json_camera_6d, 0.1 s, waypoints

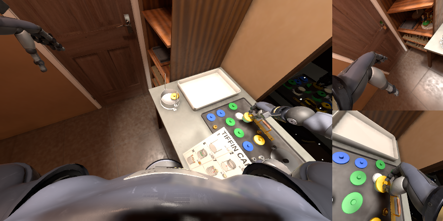R 493 27 641, 0 50 87, 1 -87 50, 1, tips 15 35 124, 16 58 125, 7 44 65, -10 41 57, -21 40 52. L -403 -189 391, 0 51 86, 1 86 -51, 96, tips 15 12 123, 21 -106 124, 4 -106 125, -13 -107 122, -28 -104 102. Base. Camera 1484, 0 -51 -86
{"right": {"position": [0.493, 0.027, 0.641], "rotation": [-1.000, -0.004, 0.005, 0.006, -0.866, 0.500], "gripper": 0.001, "thumb": [0.015, 0.035, 0.124], "index": [0.016, 0.058, 0.125], "middle": [0.007, 0.044, 0.065], "ring": [-0.010, 0.041, 0.057], "little": [-0.021, 0.040, 0.052]}, "left": {"position": [-0.403, -0.189, 0.391], "rotation": [1.000, -0.005, 0.003, 0.006, 0.862, -0.506], "gripper": 0.096, "thumb": [0.015, 0.012, 0.123], "index": [0.021, -0.106, 0.124], "middle": [0.004, -0.106, 0.125], "ring": [-0.013, -0.107, 0.122], "little": [-0.028, -0.104, 0.102]}, "base": [0.000, 0.000, 0.000]}

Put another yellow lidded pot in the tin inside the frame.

{"right": {"position": [0.468, -0.022, 0.650], "rotation": [-0.997, 0.067, -0.036, -0.076, -0.861, 0.503], "gripper": 0.000, "thumb": [0.016, 0.047, 0.120], "index": [0.017, 0.046, 0.121], "middle": [0.007, 0.044, 0.063], "ring": [-0.010, 0.041, 0.057], "little": [-0.021, 0.040, 0.051]}, "left": {"position": [-0.403, -0.189, 0.392], "rotation": [1.000, -0.005, 0.003, 0.006, 0.862, -0.507], "gripper": 0.096, "thumb": [0.015, 0.012, 0.123], "index": [0.021, -0.106, 0.124], "middle": [0.004, -0.106, 0.125], "ring": [-0.013, -0.107, 0.122], "little": [-0.028, -0.104, 0.102]}, "base": [0.000, 0.000, 0.000]}
